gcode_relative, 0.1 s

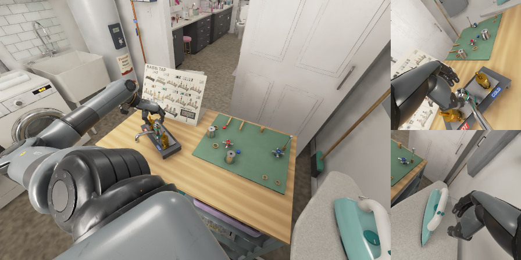R 527 -237 1109, 0 0 -100, 98 18 0, 34, tips 17 21 123, 26 72 125, 6 72 125, -15 72 121. L 277 648 1028, 4 -1 -100, -97 24 -4, 40, tips 17 -18 123, 26 -75 125, 6 -75 124, -13 -40 67. Base. Head 54 45. Camera 98 66 1546, 42 57 -71, 81 -59 0

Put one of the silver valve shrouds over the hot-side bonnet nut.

T1 G91 G1 X0.0 Y0.0 Z0.0 A0.0 B0.0 C0.0 S34.5
T2 G91 G1 X0.2 Y-0.8 Z0.2 A0.0 B0.0 C0.0 S40.2
